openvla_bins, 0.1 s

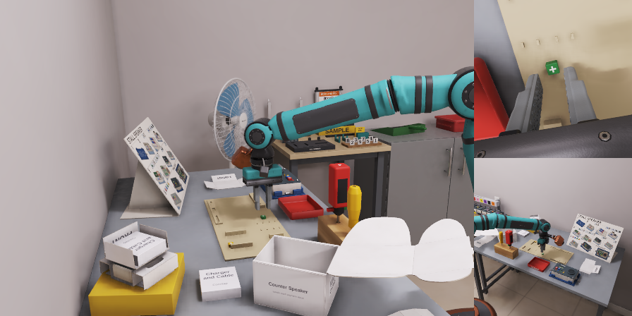R 79 144 1249, 4 97 26, -97 10 -23, 24. Camera 515, -4 -97 -26

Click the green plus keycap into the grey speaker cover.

128 134 130 128 128 128 56
